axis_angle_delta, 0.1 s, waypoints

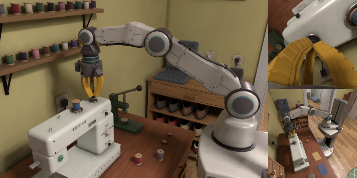R 617 31 306, 0 0 -100, 45 89 0, 1. Camera 158 804 702, 31 -87 -38, -94 -34 1

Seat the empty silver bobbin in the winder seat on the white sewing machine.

position: -0.1 0.1 -2.0; rotation: -0.30 0.02 -0.96 0.2; gripper: 0.0
